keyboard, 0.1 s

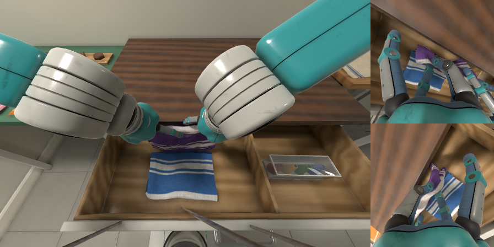R 75 285 178, 10 92 39, -23 40 -89, 0, tips 0 -3 125, 75 0 122, 0 9 127, -75 0 122. L -86 287 176, 10 92 39, 23 -40 89, 0, tips 0 7 125, 75 0 122, 0 -4 127, -75 0 122. Base. Head -1 56. Camera 1157, 0 83 56, 100 0 0

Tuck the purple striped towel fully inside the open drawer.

R> f3 s5 k1 L> f3 s5 k1
